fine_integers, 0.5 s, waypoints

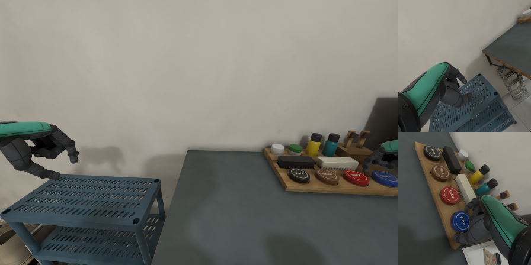R 603 -491 40, 0 -1 -100, 76 64 0, 44, tips 14 6 124, 15 87 125, 7 43 73, -10 42 63, -22 40 57. L 432 328 159, 23 -15 -96, -95 16 -25, 14, tips 15 -26 124, 15 -68 125, 6 -43 74, -10 -40 66, -21 -39 60. Base. Head 6 10. Camera 204 10 343, 91 10 -40, 10 -99 -2
60329,-49090,4029,13249,28479,-84,4372,1439,614,12432,1469,8656,12523,658,4316,7302,-995,4154,6326,-2209,4026,5700,43246,32796,15931,-19370,23329,-4059,1450,1502,-2606,12425,1519,-6776,12535,645,-4335,7426,-997,-4020,6593,-2117,-3891,5961,0,0,0,1051,1743

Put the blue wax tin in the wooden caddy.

59046,-48480,8397,14390,27709,256,4410,1439,583,12432,1473,8678,12523,658,4309,7346,-993,4045,6523,-2094,3999,5867,43244,32815,15929,-19370,23329,-4060,1449,1502,-2629,12421,1519,-6804,12524,639,-4346,7449,-1003,-4011,6590,-2089,-3889,5960,0,0,0,1046,1746
